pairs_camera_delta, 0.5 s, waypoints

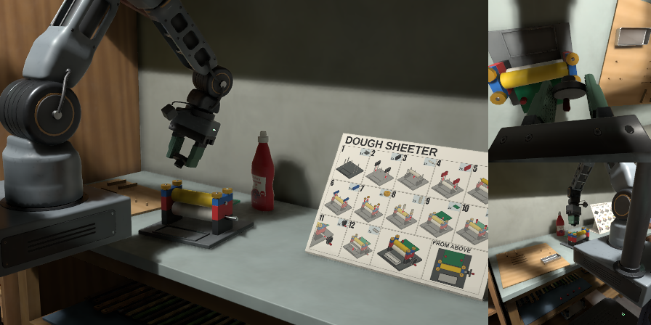R -139 -11 1513, -36 92 13, -84 -38 38, 42. Base. Camera 483, 0 -98 -22

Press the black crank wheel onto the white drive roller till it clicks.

position x=+82 y=+3 z=-59 rotation rx=-8.4 ry=+23.2 rz=+22.8 grip=-10 | base forward=+0 left=+0 turn_left=+0.0
